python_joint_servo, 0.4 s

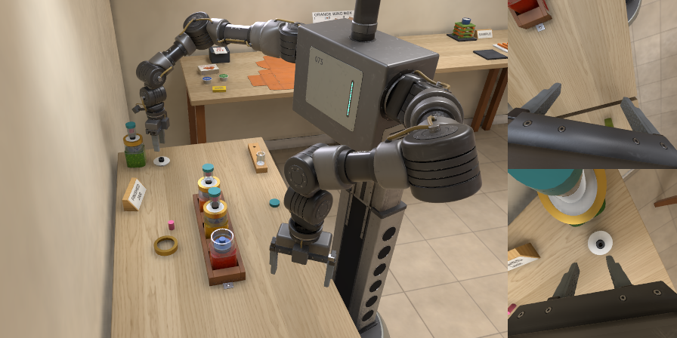R joints 86 66 -117 80 -59 3 -35, 451 -582 962, 0 0 -100, -64 -77 0, 50. L joints 111 44 -126 125 -64 1 -151, 429 310 1093, 0 0 -100, -68 73 0, 110. Torso joints 907. Base. Camera 858 825 1832, -42 -71 -57, -87 50 1
right.servo_j([1.496, 1.151, -2.040, 1.400, -1.034, 0.055, -0.604])
right.gripper.move(0.050)
left.servo_j([1.940, 0.768, -2.206, 2.178, -1.118, 0.012, -2.634])
left.gripper.move(0.110)
torso.move(0.907)
base.move(0.000, 0.000, 0.000)

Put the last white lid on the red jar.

right.servo_j([1.412, 1.151, -2.023, 1.299, -0.974, 0.089, -0.506])
